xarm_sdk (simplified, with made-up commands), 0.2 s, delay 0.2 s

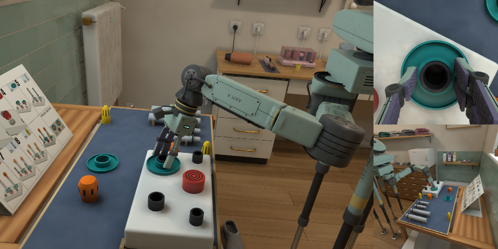R 728 180 109, 31 15 -94, 45 -89 0, 49. Base. Camera 671 929 603, 0 -89 -46, -100 -4 8
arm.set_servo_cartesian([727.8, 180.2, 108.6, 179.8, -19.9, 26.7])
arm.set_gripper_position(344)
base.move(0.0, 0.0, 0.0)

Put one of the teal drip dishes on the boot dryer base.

arm.set_servo_cartesian([727.8, 180.2, 107.9, 179.3, -19.8, 26.9])
arm.set_gripper_position(416)
base.move(-0.2, 0.1, 0.0)
